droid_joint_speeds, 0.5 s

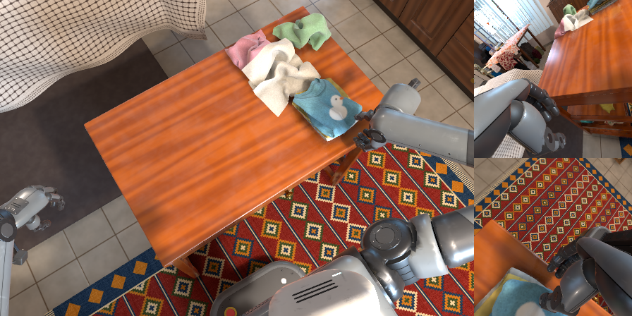R joints 52 131 -73 140 101 -56 -162, 382 -453 859, 66 5 -75, -75 -7 -66, 36, tips 16 20 124, 26 73 125, 6 73 125, -15 73 121. L joints 35 93 -31 104 116 -58 -35, 554 364 917, 1 0 -100, -62 78 -1, 29, tips 16 -24 123, 26 -69 124, 6 -70 125, -15 -70 121. Torso joints 543. Base. Camera 143 74 1834, 32 -17 -93, -50 -87 -1

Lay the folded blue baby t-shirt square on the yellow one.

[0.10, -0.02, 0.20, -0.10, 0.28, -0.47, 0.06, 0.62, 0.000, 0.000, 0.000, 0.000, 0.000, 0.000, 0.000, 0.000, 0.000, 0.000, 0.000, 0.000, 0.00, 0.00, 0.00, 0.00, 0.00, 0.00, 0.00, 0.69, 0.000, 0.000, 0.000, 0.000, 0.000, 0.000, 0.000, 0.000, 0.000, 0.000, 0.000, 0.000, 0.000, 0.000, 0.000, 0.000]
